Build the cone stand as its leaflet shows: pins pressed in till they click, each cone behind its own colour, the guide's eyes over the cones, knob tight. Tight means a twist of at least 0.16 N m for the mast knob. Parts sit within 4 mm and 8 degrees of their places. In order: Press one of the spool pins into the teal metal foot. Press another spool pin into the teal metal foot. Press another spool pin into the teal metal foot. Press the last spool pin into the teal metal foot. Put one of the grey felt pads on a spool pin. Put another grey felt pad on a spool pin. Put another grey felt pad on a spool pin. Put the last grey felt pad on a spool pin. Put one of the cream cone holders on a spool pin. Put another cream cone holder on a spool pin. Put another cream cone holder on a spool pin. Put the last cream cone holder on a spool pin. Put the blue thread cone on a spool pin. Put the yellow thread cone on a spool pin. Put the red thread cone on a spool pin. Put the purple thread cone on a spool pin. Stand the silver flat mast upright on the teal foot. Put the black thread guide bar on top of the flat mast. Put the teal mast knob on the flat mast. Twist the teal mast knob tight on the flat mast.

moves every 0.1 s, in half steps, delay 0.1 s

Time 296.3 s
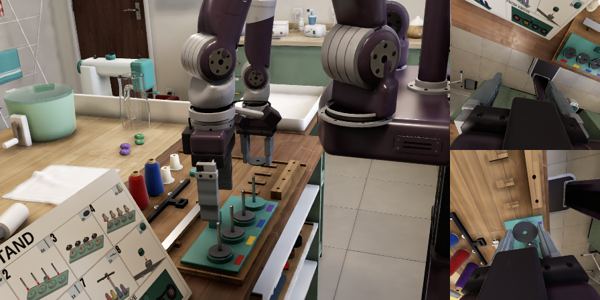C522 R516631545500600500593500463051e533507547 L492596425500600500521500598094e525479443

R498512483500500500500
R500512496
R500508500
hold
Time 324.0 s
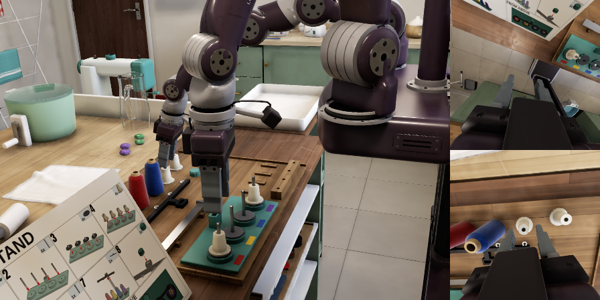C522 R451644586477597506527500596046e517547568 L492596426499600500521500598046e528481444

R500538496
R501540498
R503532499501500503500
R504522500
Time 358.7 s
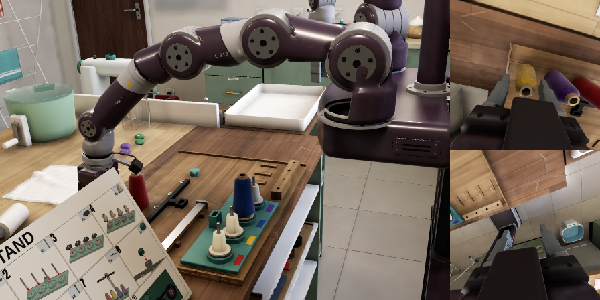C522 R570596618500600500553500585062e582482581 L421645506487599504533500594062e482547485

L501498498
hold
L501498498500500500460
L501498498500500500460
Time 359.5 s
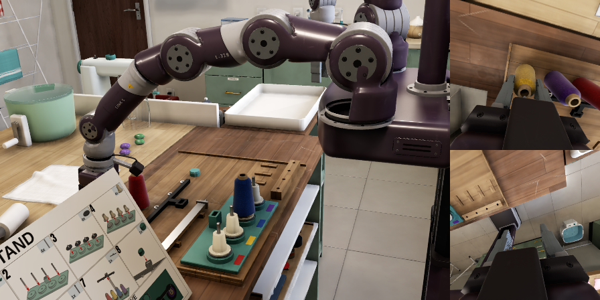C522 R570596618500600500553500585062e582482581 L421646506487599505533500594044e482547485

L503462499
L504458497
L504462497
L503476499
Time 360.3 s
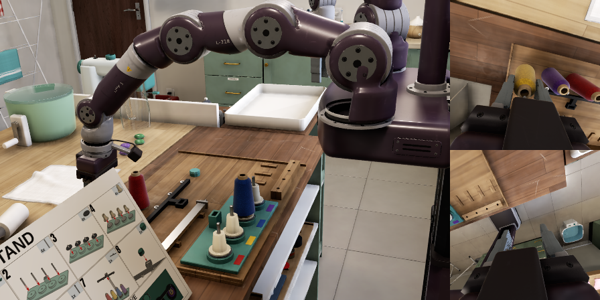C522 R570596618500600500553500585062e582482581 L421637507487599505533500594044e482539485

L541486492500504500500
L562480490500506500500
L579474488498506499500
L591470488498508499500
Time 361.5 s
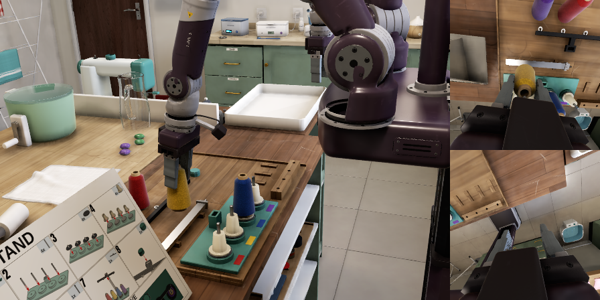C522 R570596618500600500553500585062e582482581 L471621501486599506548501588044e505500484

L600472488501510498500
Re499500502 L591478488499508497500e556472494
L574488490499506497500
L546504495
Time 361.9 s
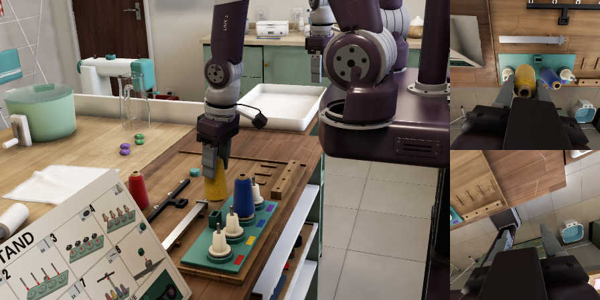C522 R570596618500600500553500585062e582482581 L492615499487599508554500584044e517492483

L522514498
L507514499
L500508500
hold
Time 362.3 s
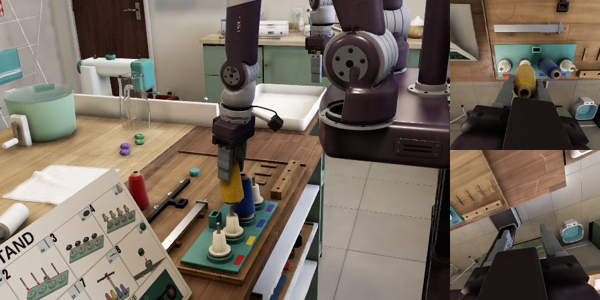C522 R570596618500600500553500585062e582482581 L498618498488599507555500584044e519492484

L501500498
hold
hold
hold
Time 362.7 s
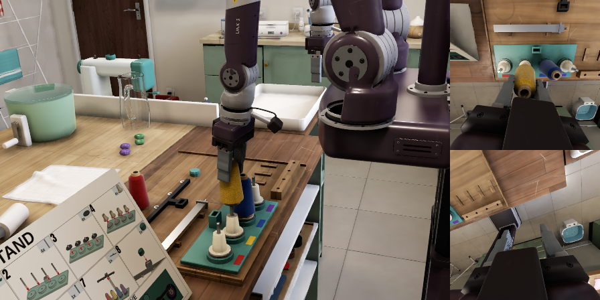C522 R570596618500600500553500585062e582482581 L498618498488599507555500584044e518493485

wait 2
L501516498
L500536500
L500550500
L501558498
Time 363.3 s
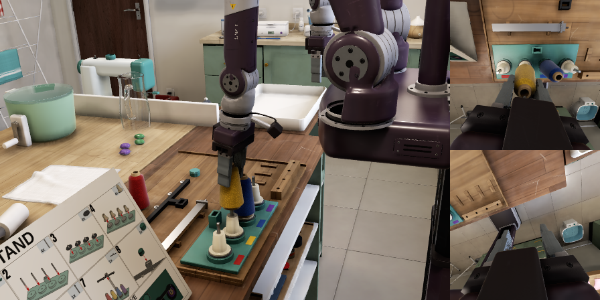C522 R570596618500600500553500585062e582482581 L498622499488599507555500584044e516497486

L501554498
L501542498
L502530496
L502522496
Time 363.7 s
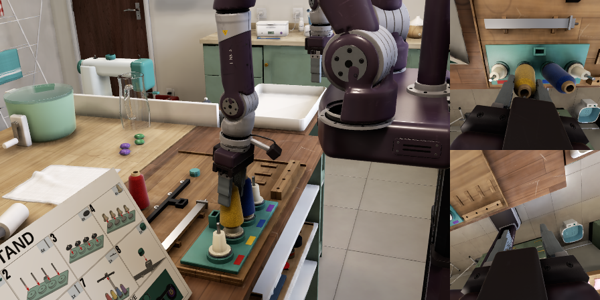C522 R570596618500600500553500585062e582482581 L498634499489599507555500584044e510507491

hold
L501502498
hold
hold
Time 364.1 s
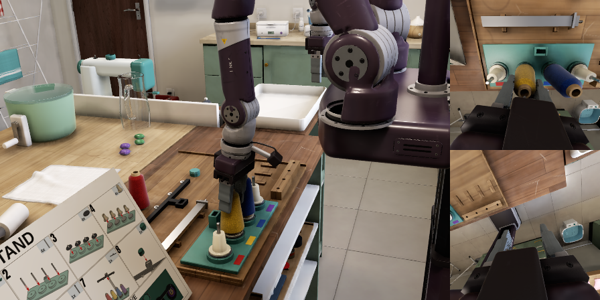C522 R570596618500600500553500585062e582482581 L498637499488599507555500584044e508510491

L501502498502500501519
hold
hold
hold
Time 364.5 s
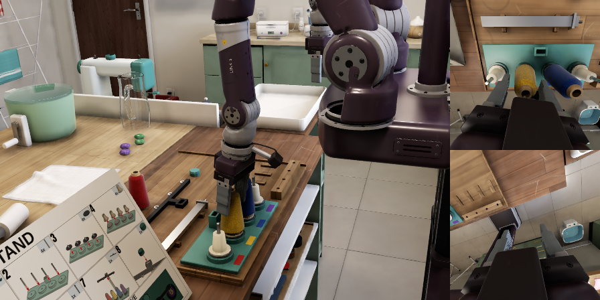C522 R570596618500600500553500585062e582482581 L498638499488599508555500584063e508511491

L501486498
L502468496
L502452496
L501440498
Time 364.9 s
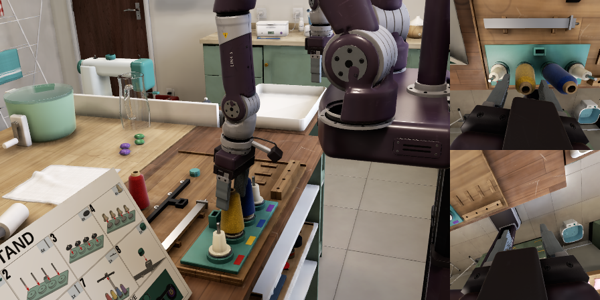C522 R570596618500600500553500585062e582482581 L498633499488599508555500584063e510508490

L492438507
L471448523498502499500e515458494
Re499500497 L446464541e490480510
Re502504492 L426488557500502500500e467504528
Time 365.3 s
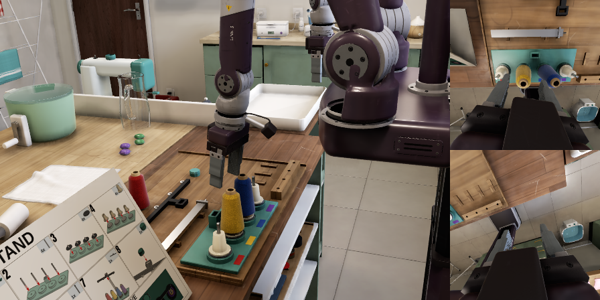C522 R571596617500600500553500585062e582482581 L493621502488599508555500583063e515497487

L415502565500502500500e462520532
L413506569500502500500e463532530
L415506568e467540528
R502498496 L416506566502502501500e468544526
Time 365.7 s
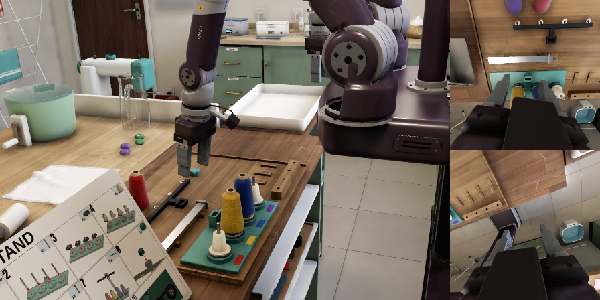C522 R570596618500600500553500585062e582482581 L475622517489599507557500582063e507500494

L417506564e468548526
L416506566502502501500e467556528
L415506568
L415508568502502501500
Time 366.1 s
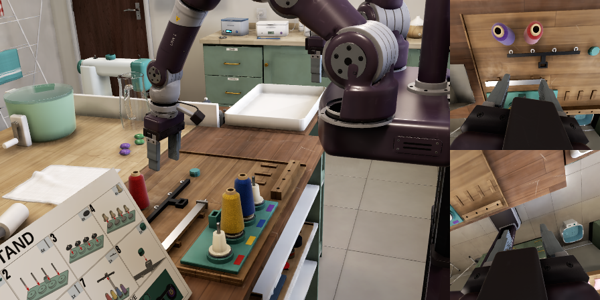C522 R570596618500600500553500585062e582482580 L456623532490599507558500582063e500511500

L418510563503502504500
L427516556503502504500
L450522539
L476526519
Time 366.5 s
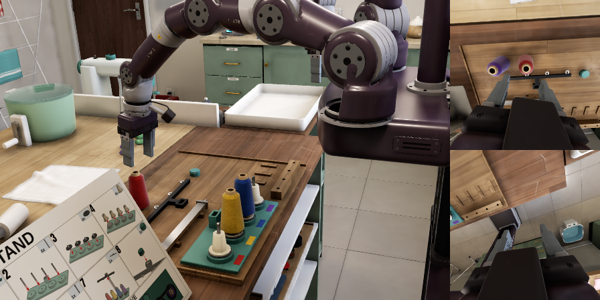C522 R570596618500600500553500585062e582482580 L439627545489599507559500581063e493529505

L494522503
L500514500
L501506498
hold
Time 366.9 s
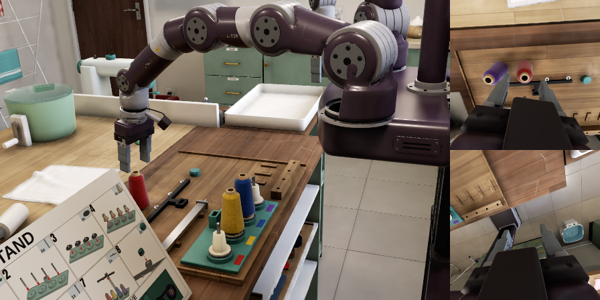C522 R570596618500600500553500585062e582482580 L437631546489599508559500581063e492538506

hold
hold
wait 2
L502516496
L499536497
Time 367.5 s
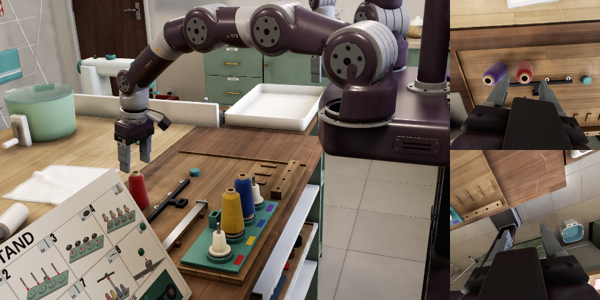C522 R570596618500600500553500585062e582482580 L437632546488599508559500581063e492538506

L499550497
L499554497
L501546498
L502530496
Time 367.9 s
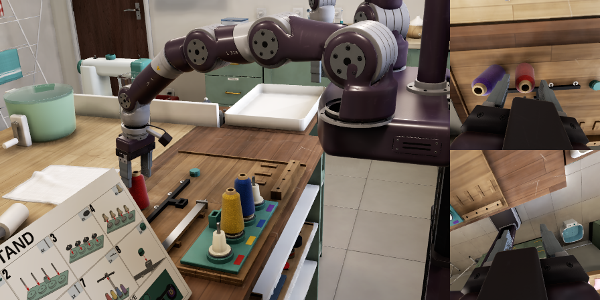C522 R570596618500600500553500585062e582482580 L437643546489599508559500581063e492548506

L502514496
hold
hold
hold
L502498496500502500460
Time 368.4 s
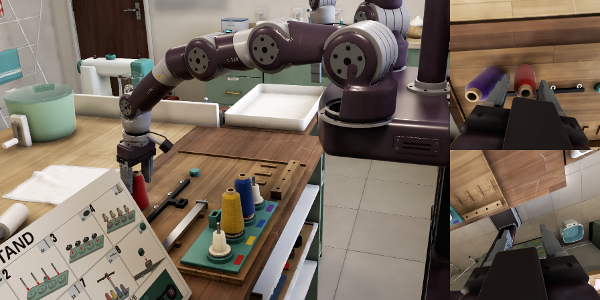C522 R570596618500600500553500585062e582482580 L437646546488599508559500581063e492553506

L502498496500502500460
L501498498500500500460
L501498498500500500490
L501488498500500500490
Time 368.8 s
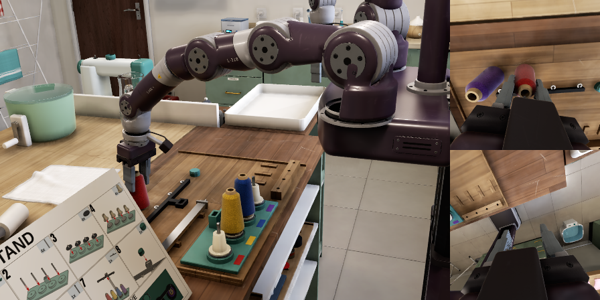C522 R570596618500600500553500585062e582482580 L437646546489599508559500581043e492553506

L502470496500500500490
L502460496
L502458496
L502468496
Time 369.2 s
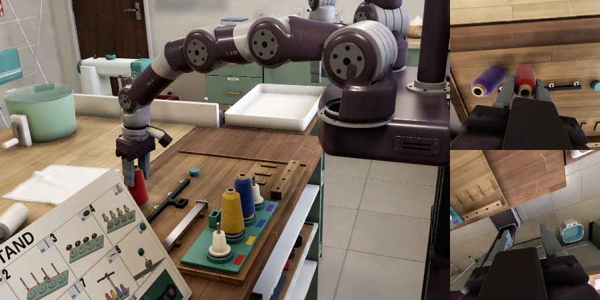C522 R570596618500600500553500585062e582482580 L437641546488599508559500581043e492548506

L502484496
hold
L501498498
hold
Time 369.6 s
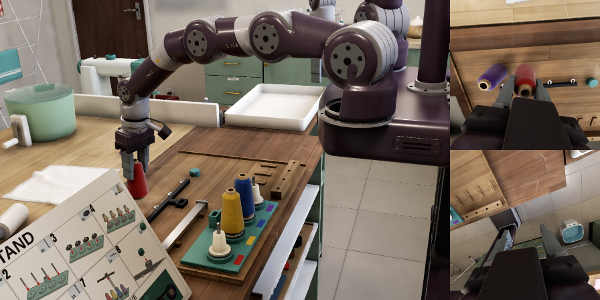C522 R570596618500600500553500585062e582482580 L437637546489599508559500581043e492544506

L507494490502498501500
L517490477502496501500
L530484462501494498500
L543478446501494498500
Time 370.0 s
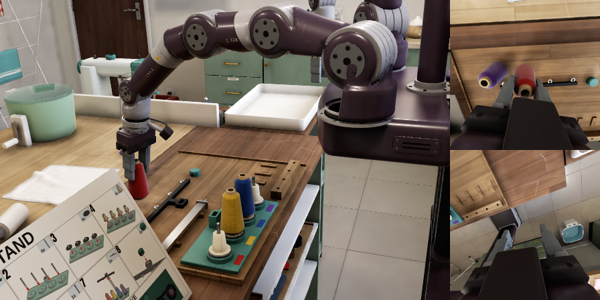C522 R570596618500600500553500585062e582482580 L438637544488599509558500581043e492540505

L552474433500492500500
L562472424498490499500
L563472421499488497500
L563472422499488497500
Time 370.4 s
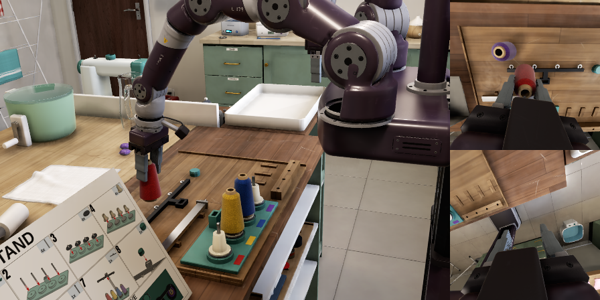C522 R570596618500600500553500585062e582482580 L449632531487599509553499585043e495521500

L563472422499490497500
L563472421499490497500
L563472421498488499500
L562472420498488499500
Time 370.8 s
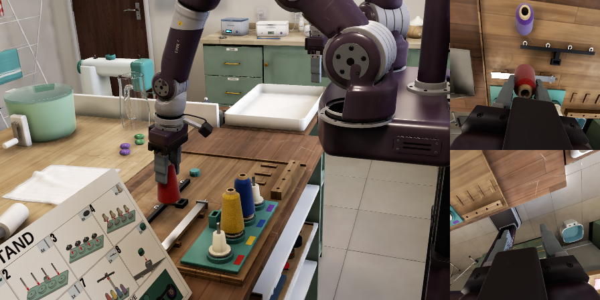C522 R570596618500600500553500585062e582482580 L463625515487599508545498589043e500507492

L563472421498490499500
L563472421498490499500
L561472421498488499500
Re501500498 L562474420498488499500e516458461
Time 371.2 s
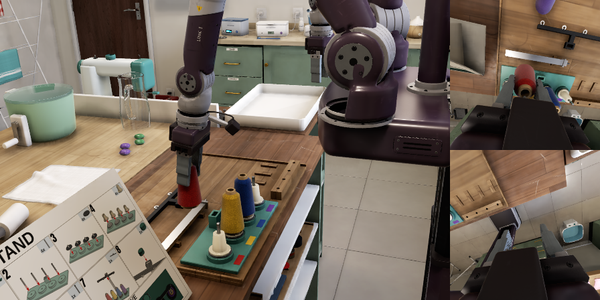C522 R570596618500600500553500585062e582482580 L476619498486599507538499592043e507497483

L559480425498490499500e516468461
Re500498500 L549488435499492497500e520482463
L533502452499494497500e511496472
L515512476e495508488
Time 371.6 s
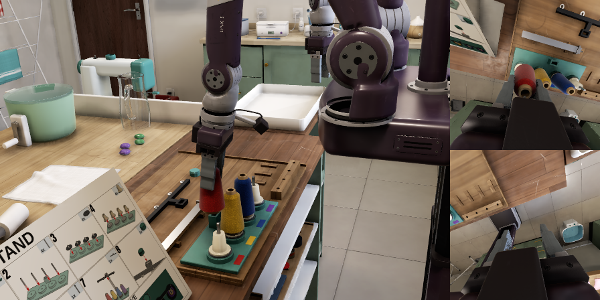C522 R570596617500600500553500585062e582482580 L489615483486599505531499595043e512490475

L502514492e491514500
L499510497e492510502
L501506498e494506503
Le497504501
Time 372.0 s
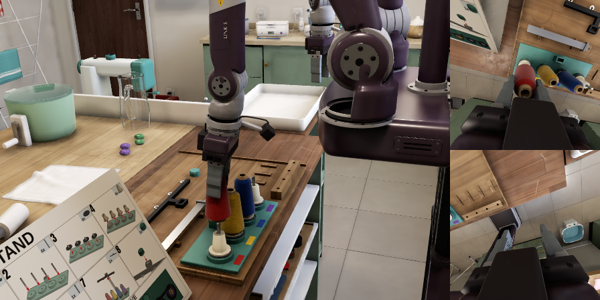C522 R570596617500600500553500585062e582483580 L491618480487599505529499596043e510492473

hold
hold
hold
hold
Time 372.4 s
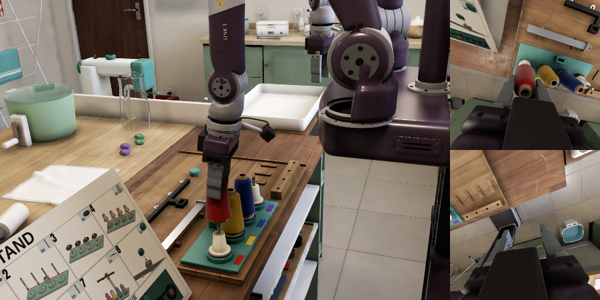C522 R570596617500600500553500585062e582483580 L491618480487599505529499596043e510492473

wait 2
L500516500
L500536500
L500552500
L500560500499500502500
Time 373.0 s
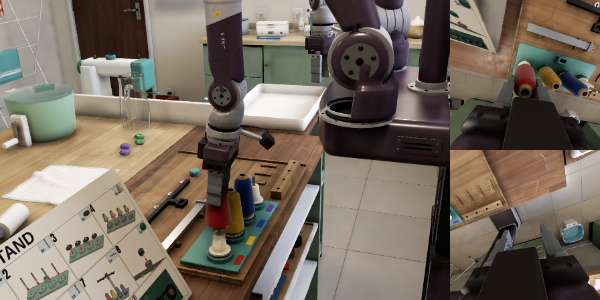C522 R570596617500600500553500585062e582483580 L491624480487599505529499596043e507496474

L501554498
L501542498
L502530496
L504522497
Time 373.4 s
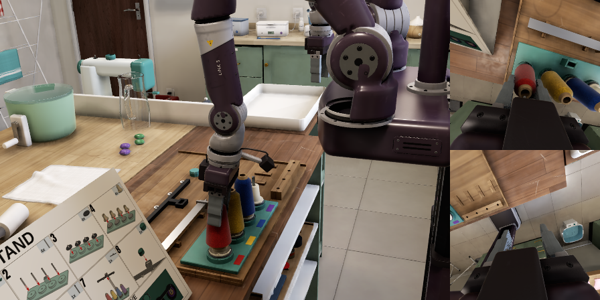C522 R570596618500600500553500585062e582483580 L490636480486599504529500596043e500507477

L501512498
hold
hold
hold
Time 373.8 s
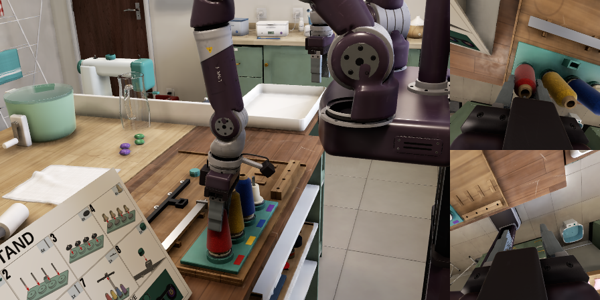C522 R570596618500600500553500585062e582483580 L491638480486599504529500596043e498511477

L501502498500500500520
hold
hold
hold
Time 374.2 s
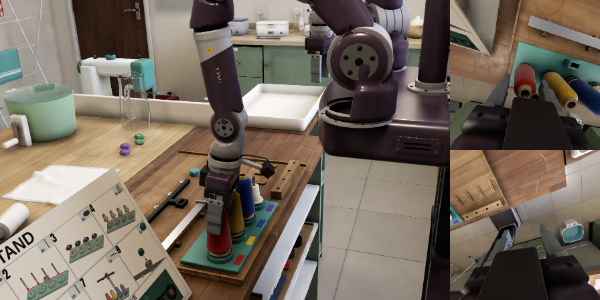C522 R570596617500600500553500585062e582483580 L491638480486599504529500596063e498511478

L503494499
L503478499
L501460498
L501446498
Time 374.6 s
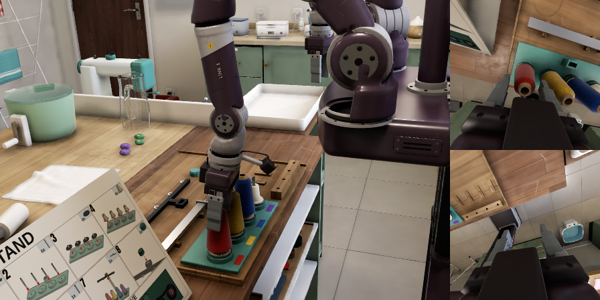C522 R570596618500600500553500585062e582483580 L491635480486599504529500596063e499509477

L500438500
L481442515501502498500
L458456532501504498500
L433476548500506500500
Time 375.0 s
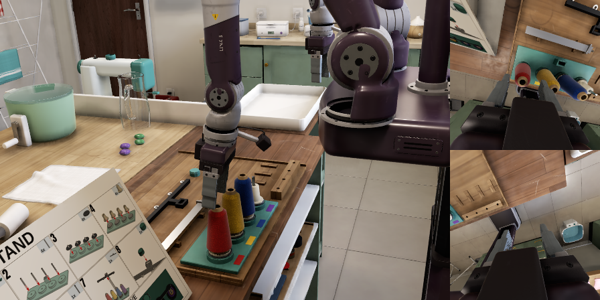C522 R570596617500600500553500585062e582483580 L488622483486599505530500595063e506497476

L419494561500508500500
L414504567500508500500
L414506567500506500500
L415506565502508501500
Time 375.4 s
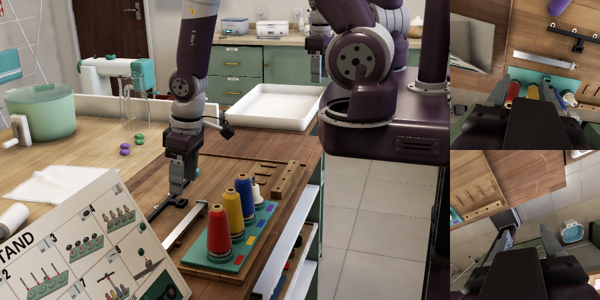C522 R570596618500600500553500585062e582483580 L470622496487599505535500594063e503499481

L415506565502508501500
L415506565502508501500
L413506564501508503500
L415508565501508503500
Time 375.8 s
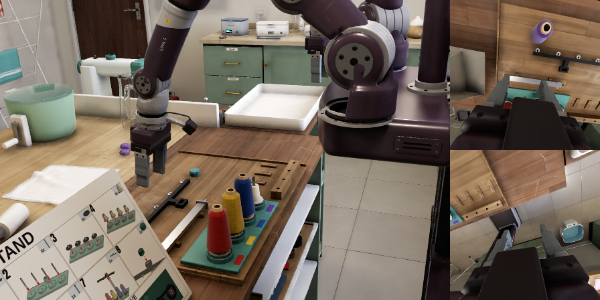C522 R570596618500600500553500585062e582483580 L450623510488599505541500591063e496509488

L415510565502508501500
L424514557502506501500
L436518547501506503500
L461524529
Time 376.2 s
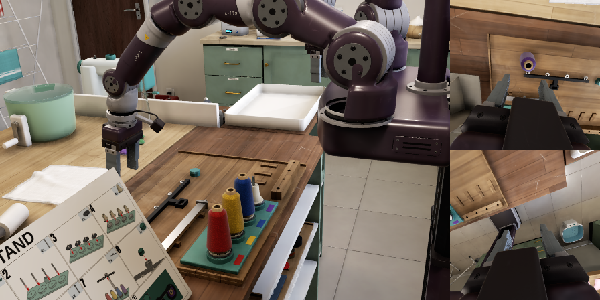C522 R570596618500600500553500585062e582482580 L433626524489599505545500589063e489524494

L485526510
L497518501
L499510497
L501504498
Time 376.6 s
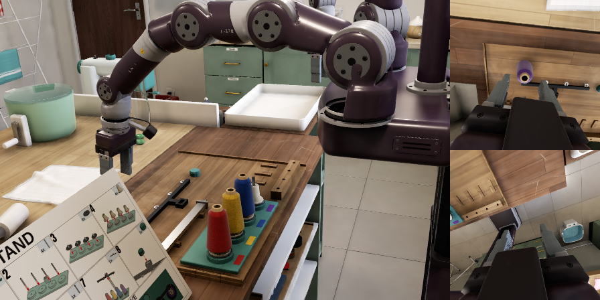C522 R570596618500600500553500585062e582482580 L429631527488599506546501589063e487534496

hold
hold
hold
hold
L502516496
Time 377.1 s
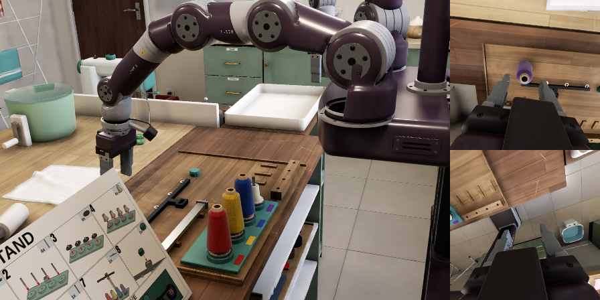C522 R570596618500600500553500585062e582483580 L429631527487599506546501589063e487535496

L500536496502500501500
L500550496
L501554498
L501544498
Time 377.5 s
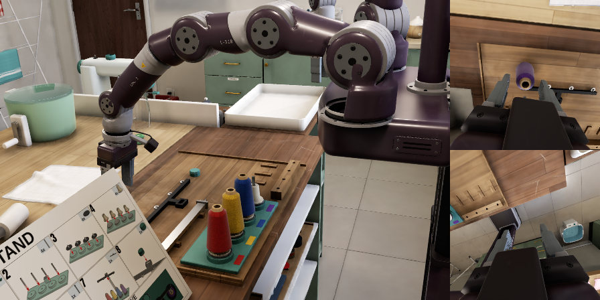C522 R570596618500600500553500585062e582482580 L429640526488599506546500589063e486541496

L501528498
L501514498
hold
hold
